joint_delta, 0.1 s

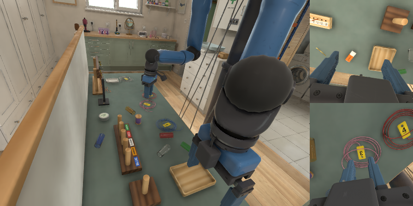R joints -17 -13 109 -1 -96 62, 348 -137 69, 1 -1 -100, -71 -70 0, 30. L joints 36 15 100 0 -115 -36, 433 469 188, 0 0 -100, 0 -100 0, 94. Torso joints 790. Base. Camera 633 591 477, -36 -78 -51, -93 36 11

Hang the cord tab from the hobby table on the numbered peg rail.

R506504477507515497500 B500500500
